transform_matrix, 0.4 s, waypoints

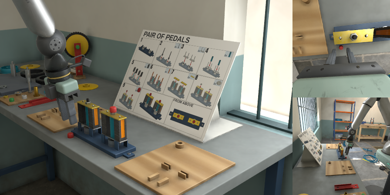R 439 -121 821, 15 -1 -99, -2 -100 0, 34. Camera -54 -1015 1196, 63 71 -30, 75 -67 -1
matrix: 0.988 -0.018 0.151 0.439 -0.017 -1.000 -0.005 -0.121 0.151 0.003 -0.989 0.821; gripper: 0.034

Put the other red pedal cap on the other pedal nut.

matrix: 0.989 0.000 0.151 0.437 0.000 -1.000 -0.003 -0.121 0.151 0.003 -0.989 0.773
